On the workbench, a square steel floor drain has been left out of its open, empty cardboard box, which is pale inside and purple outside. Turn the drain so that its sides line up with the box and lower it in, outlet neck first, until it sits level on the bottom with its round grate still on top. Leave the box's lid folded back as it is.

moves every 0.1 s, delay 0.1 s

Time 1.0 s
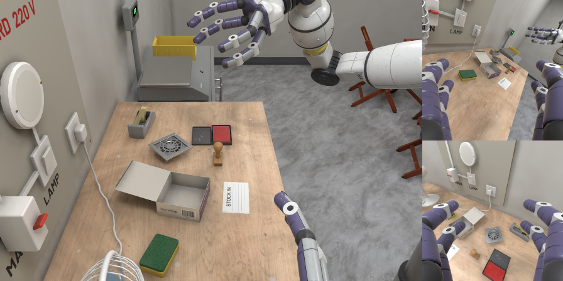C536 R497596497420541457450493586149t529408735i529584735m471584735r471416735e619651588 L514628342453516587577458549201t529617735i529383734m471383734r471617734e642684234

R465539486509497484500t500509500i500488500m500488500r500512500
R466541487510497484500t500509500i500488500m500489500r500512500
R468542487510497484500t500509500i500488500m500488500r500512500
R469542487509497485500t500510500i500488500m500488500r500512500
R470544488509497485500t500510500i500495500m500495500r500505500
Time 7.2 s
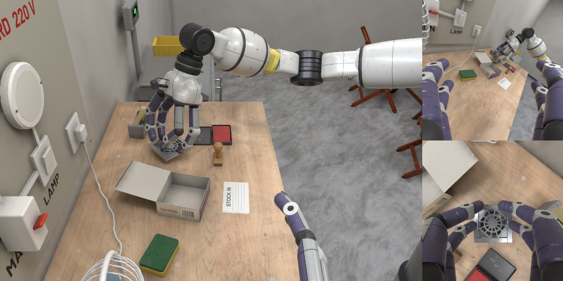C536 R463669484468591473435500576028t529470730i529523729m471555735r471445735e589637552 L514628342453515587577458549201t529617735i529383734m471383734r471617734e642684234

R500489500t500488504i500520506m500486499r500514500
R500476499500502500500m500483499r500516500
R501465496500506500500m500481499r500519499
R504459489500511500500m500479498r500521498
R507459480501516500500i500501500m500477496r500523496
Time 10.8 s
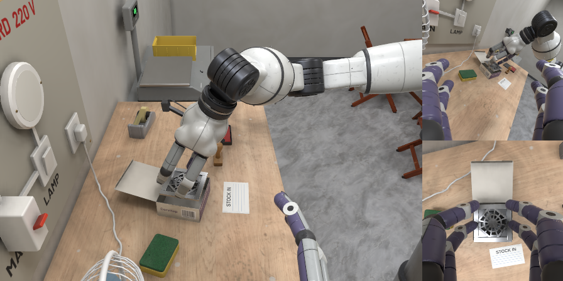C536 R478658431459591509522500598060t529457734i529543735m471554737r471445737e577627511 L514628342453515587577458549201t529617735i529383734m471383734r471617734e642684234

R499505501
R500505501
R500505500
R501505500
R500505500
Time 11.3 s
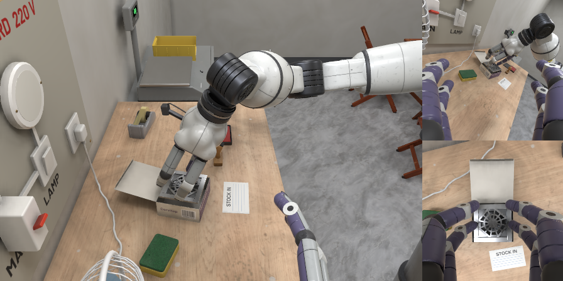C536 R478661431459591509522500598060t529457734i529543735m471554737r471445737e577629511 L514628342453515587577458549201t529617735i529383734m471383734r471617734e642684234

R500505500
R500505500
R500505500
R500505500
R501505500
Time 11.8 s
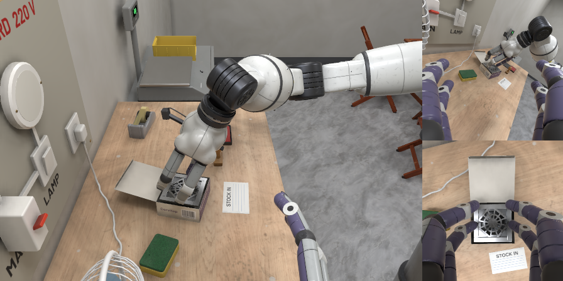C536 R478664431459591509522500598060t529457734i529543735m471554737r471445737e578631512 L514628342453515587577458549201t529617735i529383734m471383734r471617734e642684234

R501504499
R500500500
hold
hold
hold
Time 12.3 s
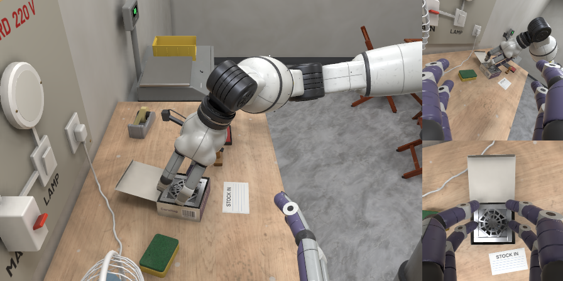C536 R478665431459591509522500598060t529457734i529543735m471554737r471445737e578631512 L514628342453515587577458549201t529617735i529383734m471383734r471617734e642684234

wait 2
Rm500474494r500527494
Rm500506500r500494500
Rm500508500r500492500
Rm500510500r500490500
Rm500511500r500489500
Rm500510501r500490501
Rm500508501r500492501
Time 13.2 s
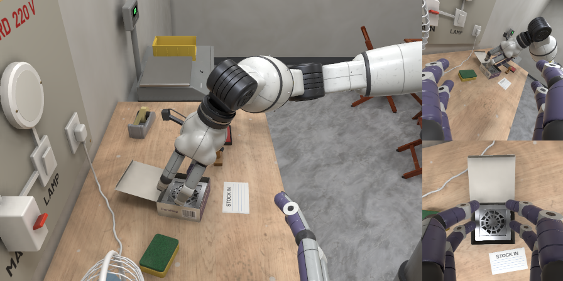C536 R478664431459591509522500598060t529457734i529543735m471557736r471442736e578631512 L514628342453515587577458549201t529617735i529383734m471383734r471617734e642684234

hold
hold
R500500500m500499500r500501500
R500496500
R500486500t500499500i500501500m500501500r500499500
R500476500499500500500t500486500i500514500m500508499r500492499
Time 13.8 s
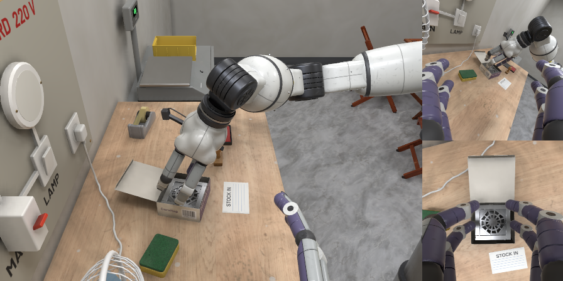C536 R478663431459591509522500598060t529457734i529543735m471558736r471442736e577630511 L514628342453515587577458549201t529617735i529383734m471383734r471617734e642684234

R501465501496499500500t500480500i500520500m500513499r500487499
R502459503493498499500m500508499r500492499e498484508
R506454505490498498500m500500499r500500499e499485513
R511452506489498498500m500495499r500505499e500489515
R516460507491498499500m500496499e501495516
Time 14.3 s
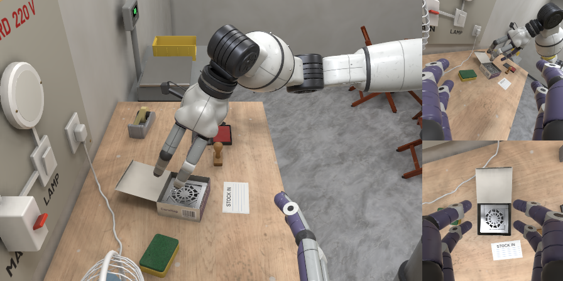C536 R480643432460591498519511598099t529438734i529562735m471566735r471433735e577623516 L514628342453515587577458548201t529617735i529383734m471383734r471617734e642684234

R517471507493499499500e501497514
R514482505496499499500e501496512
R510489504498500498500r500501500e501492511
R506496502499500498500
hold
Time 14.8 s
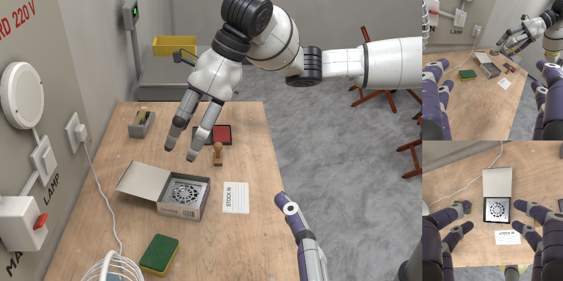C536 R487631434460591488518520596099t529438734i529563735m471563734r471436735e577621523 L514628342453515587577458548201t529617735i529383734m471383734r471617734e642684234

hold
hold
hold
hold
hold
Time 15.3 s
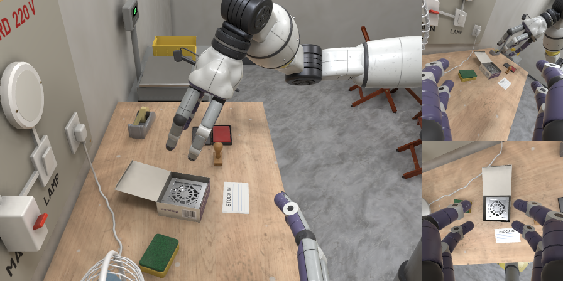C536 R487631434461591488518520596099t529438734i529563735m471563734r471437735e577621522 L514628342453515587577458549201t529617735i529383734m471383734r471617734e642684234

hold
hold
hold
hold
hold
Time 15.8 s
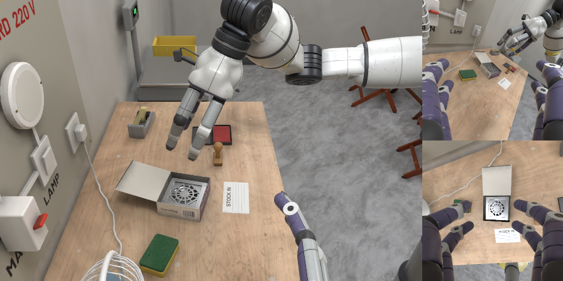C536 R487631434461591488518520596099t529438734i529563735m471563734r471437735e577621522 L514628342453515587577458549201t529617735i529383734m471383734r471617734e642684234

hold
hold
hold
hold
hold
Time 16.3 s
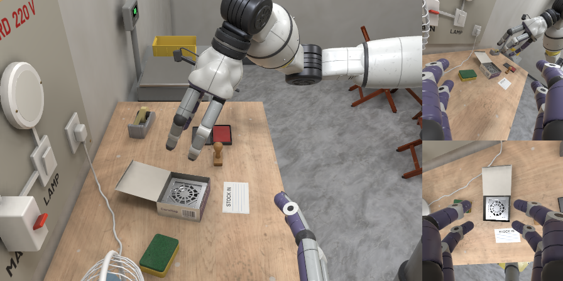C536 R487631434461591488518520596099t529438734i529563735m471563734r471437735e577621522 L514628342453515587577458549201t529617735i529383734m471383734r471617734e642684234

done
